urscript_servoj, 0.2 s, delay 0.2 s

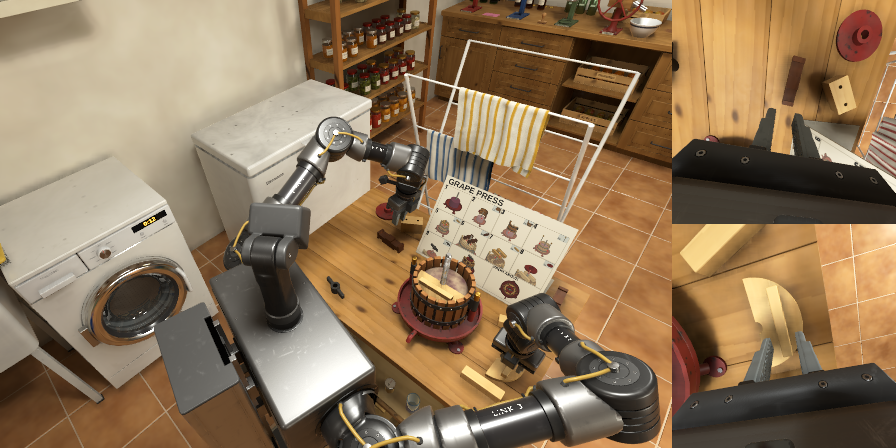R joints 106 28 -123 105 -58 -2 -27, 556 -216 832, 19 4 -98, 21 -98 0, 32. L joints 120 21 -135 82 -71 28 61, 594 313 947, -3 17 -99, 99 14 -1, 24. Torso joints 650. Base. Camera -53 -415 1825, 36 64 -68, 84 -53 -6
servoj([1.8530, 0.4845, -2.1411, 1.8264, -1.0064, -0.0352, -0.4742]) # right
rq_move(181) # right
servoj([2.0947, 0.3618, -2.3491, 1.4338, -1.2417, 0.4898, 1.0722]) # left
rq_move(199) # left
set_torso([0.650])
set_base([0.000, 0.000, 0.0000])

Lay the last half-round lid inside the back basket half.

servoj([1.8558, 0.4871, -2.1404, 1.8296, -1.0068, -0.0343, -0.4739]) # right
servoj([1.8823, 0.3931, -2.3127, 1.3537, -1.2071, 0.3097, 1.0275]) # left
set_torso([0.649])
set_base([0.000, 0.000, 0.0002])
